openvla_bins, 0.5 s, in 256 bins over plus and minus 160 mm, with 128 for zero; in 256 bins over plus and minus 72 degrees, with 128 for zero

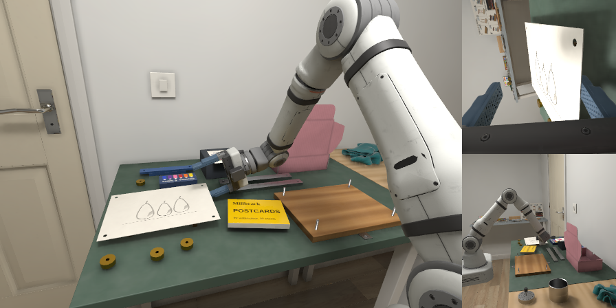R -80 77 653, -92 36 -16, 27 86 43, 90. Camera 376, 4 -93 -35

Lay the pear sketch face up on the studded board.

130 114 124 128 128 128 63
